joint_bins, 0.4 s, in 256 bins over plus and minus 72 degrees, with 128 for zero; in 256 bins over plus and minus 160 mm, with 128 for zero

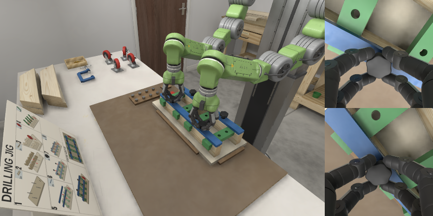R joints -14 21 36 56 120 148 -10, 585 -71 984, 0 0 -100, -81 58 0, 8, tips 20 -11 144, 18 13 145, -18 9 144, -18 -10 144. L joints -7 13 53 44 55 -140 -2, 586 138 983, 0 -1 -100, -46 89 -1, 8, tips 20 11 144, 18 -13 145, -18 -11 144, -18 12 144. Torso joints 785. Base. Camera 997 521 1481, -40 -68 -61, -85 52 -1

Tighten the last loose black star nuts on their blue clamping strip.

128 135 112 141 120 138 211 0 128 128 128 128 128 128 128 128 128 128 128 128 128 132 115 140 134 119 44 0 128 128 128 128 128 128 128 128 128 128 128 128 128 128 128 128
